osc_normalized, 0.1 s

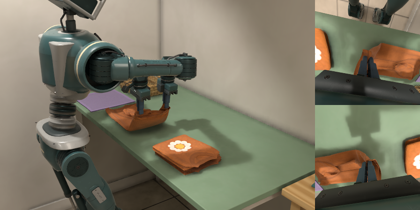R 455 -20 929, -3 7 -100, -3 -100 -7, 4. L 316 -17 930, 3 7 -100, 4 100 7, 6. Base. Camera -474 -1403 1579, 50 79 -36, 84 -54 -1

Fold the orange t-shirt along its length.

[0.002, 0.046, 0.043, -0.007, 0.002, 0.000, 1.00, 0.004, 0.043, 0.043, -0.005, 0.000, -0.001, 0.92, 0.000, 0.000, 0.000]
